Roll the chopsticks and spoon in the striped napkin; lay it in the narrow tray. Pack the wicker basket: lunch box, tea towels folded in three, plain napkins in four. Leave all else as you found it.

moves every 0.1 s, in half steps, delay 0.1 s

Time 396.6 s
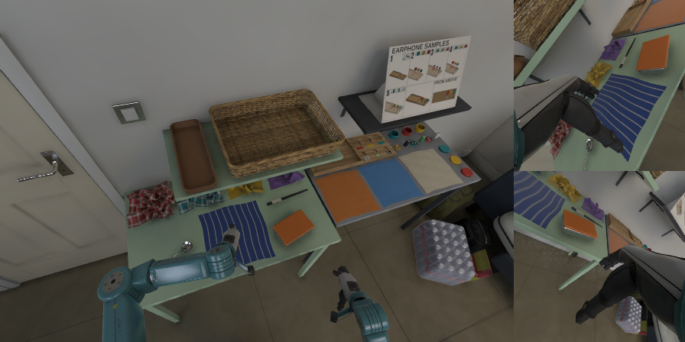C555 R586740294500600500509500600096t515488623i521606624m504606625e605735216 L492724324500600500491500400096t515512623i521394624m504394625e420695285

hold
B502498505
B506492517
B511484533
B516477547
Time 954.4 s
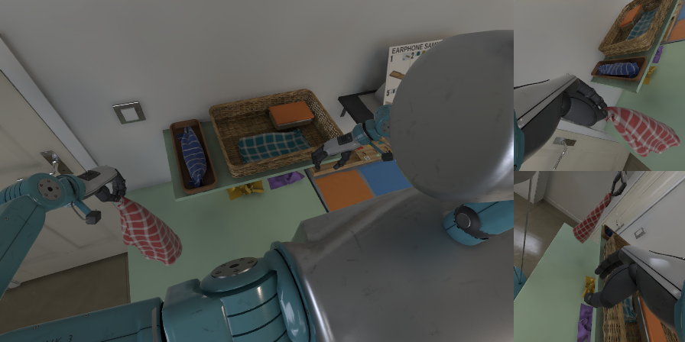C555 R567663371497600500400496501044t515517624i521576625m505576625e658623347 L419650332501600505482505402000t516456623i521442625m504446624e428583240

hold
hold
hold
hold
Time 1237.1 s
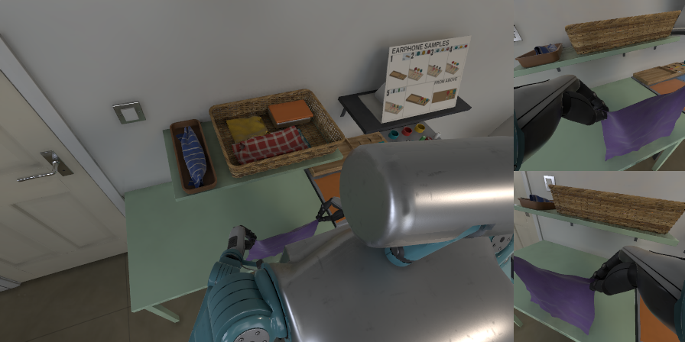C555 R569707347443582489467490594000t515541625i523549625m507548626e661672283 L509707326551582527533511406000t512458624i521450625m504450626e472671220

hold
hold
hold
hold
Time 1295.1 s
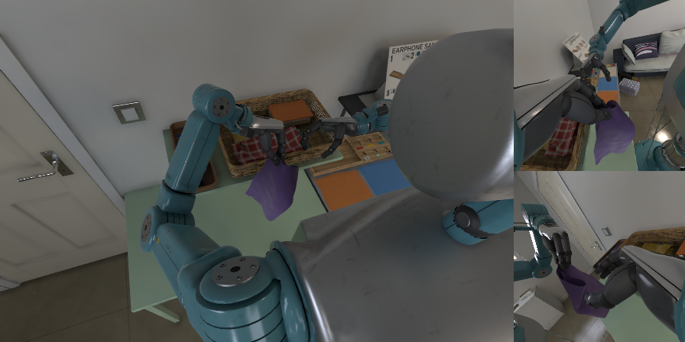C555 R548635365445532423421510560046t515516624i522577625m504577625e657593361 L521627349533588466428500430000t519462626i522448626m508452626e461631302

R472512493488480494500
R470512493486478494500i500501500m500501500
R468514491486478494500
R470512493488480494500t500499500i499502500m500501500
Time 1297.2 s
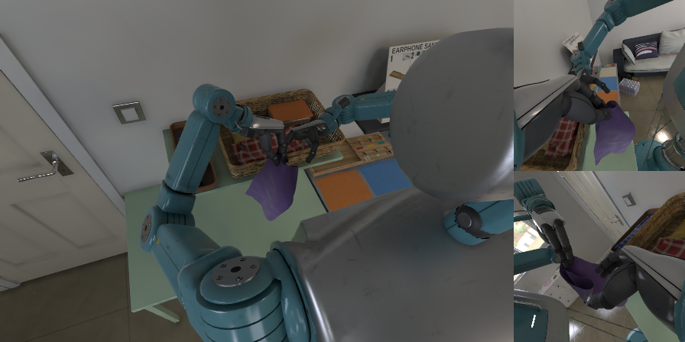C555 R537640361474518405408526530049t515515624i521579625m504579625e630595372 L521627349533588466428500430000t519462626i522448626m508452626e461631302

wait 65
R496502496
R492504490
R490506486
R492504486
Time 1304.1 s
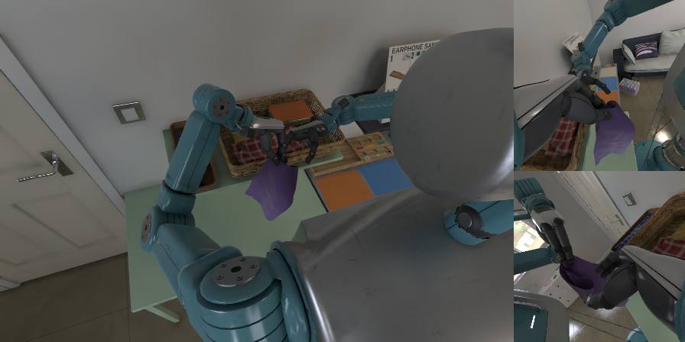C555 R536640360474518405408526530049t515515624i521579625m504579625e630596372 L521627349533588466428500430000t519462626i522448626m508452626e461631302

R494504486
R494504486i500499500
R494504484
R494502484e496492502
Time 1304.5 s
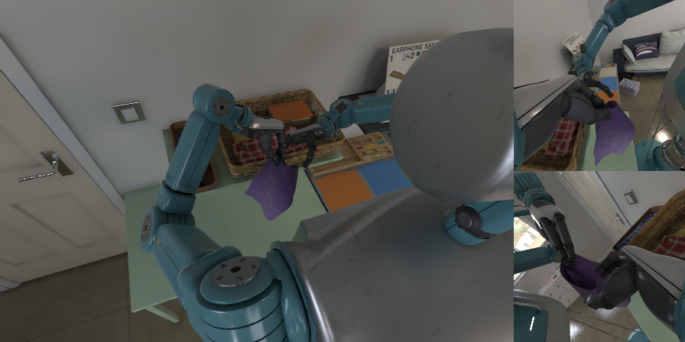C555 R534641357474518405408526530049t515515624i521579625m504579625e629596372 L521627349533588466428500430000t519462626i522448626m508452626e461631302

R496502484e492490504
R496502484e496492502
R498502484
R500502486
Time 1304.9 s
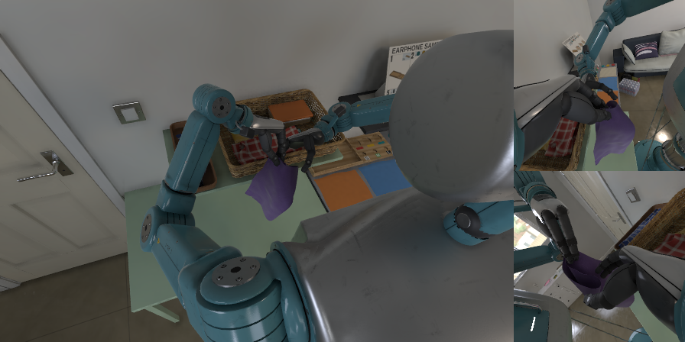C555 R533642353474518405408526530049t515515624i521579625m504579625e628595372 L521627349533588466428500430000t519462626i522448626m508452626e461631302

R500502490
hold
L500500500
hold
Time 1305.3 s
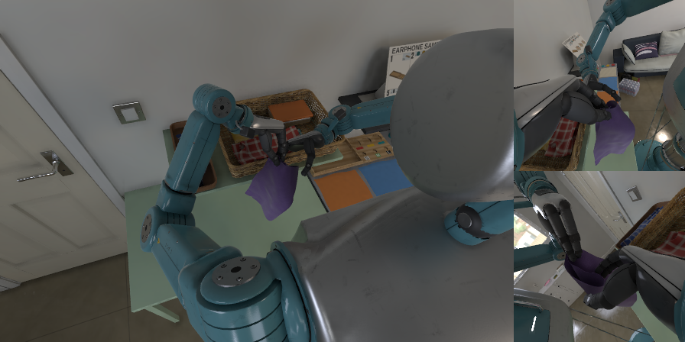C555 R533642351474518405408526530049t515515624i521579625m504579625e629595372 L521627349533588466428500430000t519462626i522448626m508452626e461631302

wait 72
R500502498t500503500i500497500m500497500
R500504496t500505500m500498500
R500504496t500502500i500498500m500498500
Rt500501500i500499500
R500500498t500508499i500494499m500496499
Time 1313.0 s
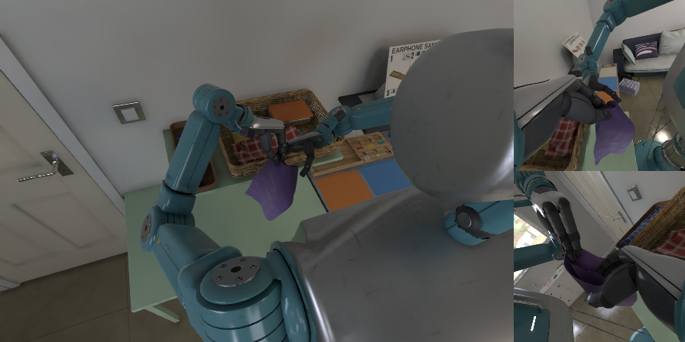C555 R533643351474518405408526530043t515518624i521576625m504577625e629595372 L521627349533588466428500430000t519462626i522448626m508452626e461631302

Rt500501500i500498500m500498500
Rt500503500i500496500m500495500
Rt500504500i500497500m500498500
Rt500500501i500499500
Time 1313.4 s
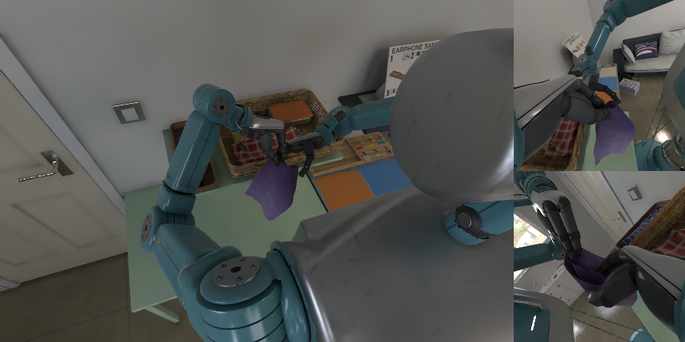C555 R533643350474518405408526530036t515521624i521572625m504573625e629595372 L521627349533588466428500430000t519462626i522448626m508452626e461631302

Rt500502500i500498500m500499500
Rt500509498i500494499m500496499
Rt499500500i500501500m500499500
Rt500505500i500498500m500498500
Rt500497501i500501501
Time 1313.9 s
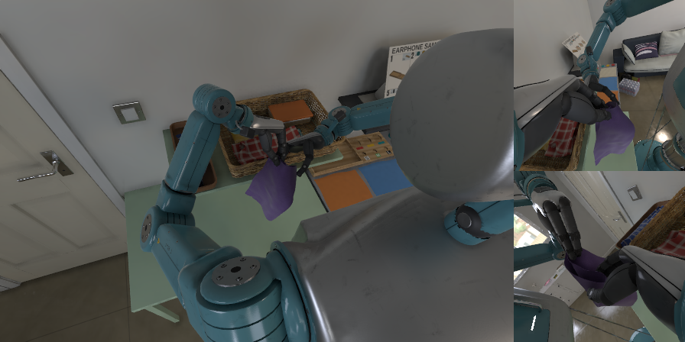C555 R533643350474518405408526530027t515527624i521569625m504570625e629595372 L521627349533588466428500430000t519462626i522448626m508452626e461631302

Rt500503500i500498500
Rt500500501m500499500
Rt500502500i500498500
Rt501509498i500494499m500497500
Rt500501499i500501500m500501500
Rt500507498i500497499m500498499
Rt501512497i499493498m500496499
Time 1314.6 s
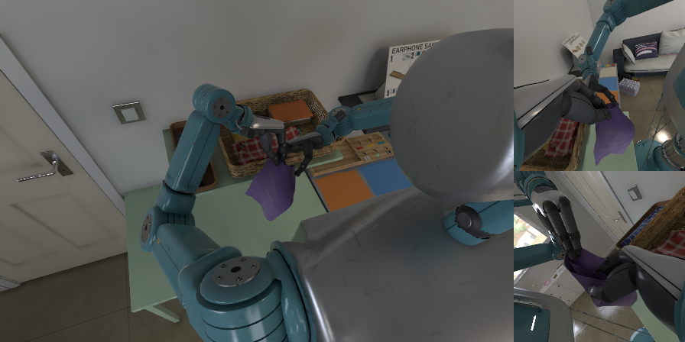C555 R533643350474518405408526530018t516533623i521564625m504567625e629595372 L521627349533588466428500430000t519462626i522448626m508452626e461631302

Rt501517495i499489497m500494499
Rm500495499
Rt501508497i500494499m500496499
Rt501507498m500497500
